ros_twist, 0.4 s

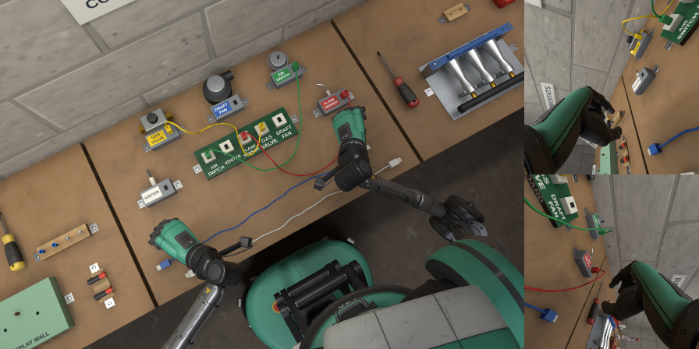R 460 -272 130, 9 -71 -70, 99 4 10, 17, tips 15 24 125, 15 70 125, 7 44 74, -10 41 66, -22 40 59. L 427 288 128, 18 59 -79, -97 -2 -24, 17, tips 15 -24 124, 15 -69 126, 7 -43 74, -10 -40 66, -21 -39 60. Base. Camera 279 103 1070, 18 -10 -98, -48 -88 0

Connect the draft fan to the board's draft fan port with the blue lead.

right_twist: {linear: {x: -0.096, y: -0.011, z: -0.089}, angular: {x: -0.29, y: 0.15, z: 0.00}}
right_gripper: {position: 0.017}
right_thumb: {thumb_x: 0.000, thumb_y: 0.000, thumb_z: 0.000}
right_index: {index_x: 0.000, index_y: 0.000, index_z: 0.000}
right_middle: {middle_x: 0.000, middle_y: 0.000, middle_z: 0.000}
right_ring: {ring_x: 0.000, ring_y: 0.000, ring_z: 0.000}
right_little: {little_x: 0.000, little_y: 0.000, little_z: 0.000}
left_twist: {linear: {x: -0.065, y: 0.068, z: -0.090}, angular: {x: 0.51, y: 0.41, z: 0.09}}
left_gripper: {position: 0.017}
left_thumb: {thumb_x: 0.000, thumb_y: 0.000, thumb_z: 0.000}
left_index: {index_x: 0.000, index_y: 0.000, index_z: 0.000}
left_middle: {middle_x: 0.000, middle_y: 0.000, middle_z: 0.000}
left_ring: {ring_x: 0.000, ring_y: 0.000, ring_z: 0.000}
left_little: {little_x: 0.000, little_y: 0.000, little_z: 0.000}
cmd_vel: {linear: {x: 0.000, y: 0.000}, angular: {z: 0.000}}
